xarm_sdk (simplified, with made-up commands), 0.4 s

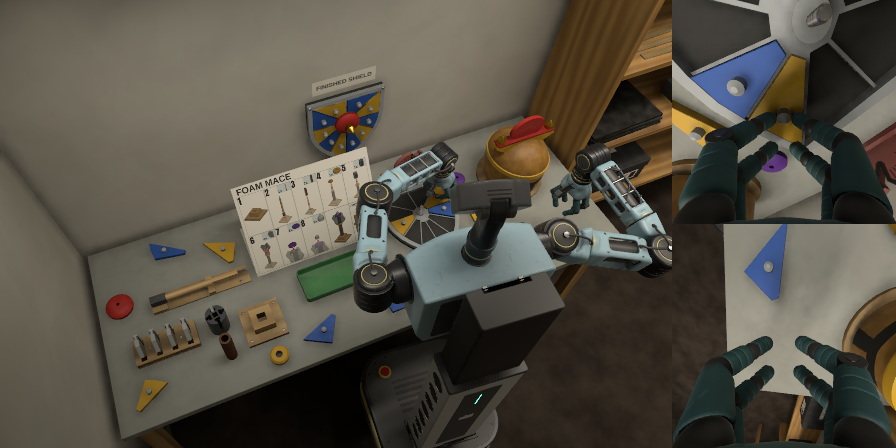R 273 -463 134, 0 0 -100, 96 27 0, 22, tips 19 -19 131, 19 19 131, -19 18 131, -19 -19 131. L 500 -158 41, 14 -17 -98, 75 66 0, 15, tips 19 16 131, 19 -16 131, -19 -14 131, -19 14 131. Base. Camera -486 485 1515, 54 -15 -83, -28 -96 0
right.set_servo_cartesian([273.3, -462.6, 134.0, -179.9, -0.1, 105.6])
right.set_gripper_position(169)
right.move_thumb(18.6, -19.0, 130.8)
right.move_index(18.6, 19.4, 130.9)
right.move_middle(-18.6, 18.5, 130.9)
right.move_ring(-18.6, -19.1, 131.1)
left.set_servo_cartesian([500.0, -158.1, 41.1, -179.8, 12.5, 131.2])
left.set_gripper_position(114)
left.move_thumb(18.5, 15.6, 130.7)
left.move_index(18.6, -15.6, 130.9)
left.move_middle(-18.6, -14.2, 130.6)
left.move_ring(-18.6, 14.1, 130.6)
base.move(0.0, 0.0, 0.0)

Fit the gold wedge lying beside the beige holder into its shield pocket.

right.set_servo_cartesian([273.4, -462.5, 134.1, -179.9, 0.0, 105.6])
right.set_gripper_position(170)
right.move_index(18.6, 19.6, 130.9)
right.move_middle(-18.6, 18.6, 131.0)
right.move_ring(-18.6, -18.5, 131.4)
left.set_servo_cartesian([500.0, -158.4, 48.1, -179.6, 12.9, 130.2])
left.set_gripper_position(160)
left.move_thumb(18.5, 17.9, 130.8)
left.move_index(18.6, -19.3, 131.1)
left.move_middle(-18.6, -17.5, 130.5)
left.move_ring(-18.6, 17.5, 130.5)
base.move(0.0, 0.1, 0.0)
